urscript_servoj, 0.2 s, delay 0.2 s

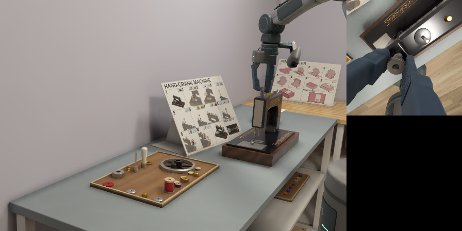R joints 60 25 91 0 64 -163, 314 -489 265, 0 0 -100, -97 -22 0, 24. Torso joints 167. Base. Camera 498 1157 521, 10 -97 -23, -99 -11 5
servoj([1.0438, 0.4422, 1.5820, -0.0010, 1.1183, -2.8385])
rq_move(188)
set_torso([0.167])
set_base([0.000, 0.000, 0.0000])

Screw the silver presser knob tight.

servoj([1.0383, 0.4361, 1.5903, -0.0009, 1.1192, -2.4354])
rq_move(202)
set_base([0.000, 0.000, 0.0001])
